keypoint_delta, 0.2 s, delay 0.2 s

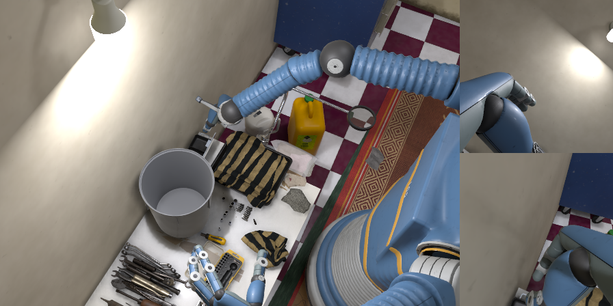R -54 1727 1069, -44 90 -7, 40 26 88, 12, tips 26 48 198, 28 102 200, 11 70 120, -18 65 107. L 23 1339 408, -10 17 98, 96 27 5, 154, tips 26 17 196, 37 -167 199, 7 -168 200, -22 -169 194. Camera 1829, 1 88 48, 100 -2 0

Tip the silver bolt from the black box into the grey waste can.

R491538494497499507493497499t500500500i500501500m500500500r500500500 L500500500500500500500500500
